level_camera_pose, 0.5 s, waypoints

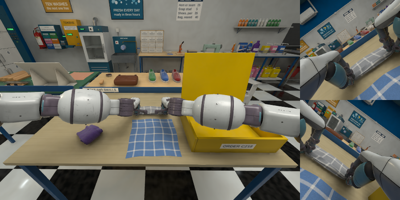R 104 488 643, 0 94 35, -6 -35 93, 0, tips 21 46 155, 33 62 155, 9 62 155. L -93 491 641, 1 94 34, -5 34 -94, 0, tips 22 -46 154, 32 -60 154, 10 -62 155. Base. Head 0 32. Camera 519, 0 52 85, 100 0 0
R526622411500594535494465593000t500500500i500500500m500500500 L477623410501594534495534406000t500500500i500500500m500500500 B500500500 E500500

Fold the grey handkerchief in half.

R526622411500594535494465594032t500485499i500522500m501522500 L477623410500594534495534406032t500515500i501478501m499478499
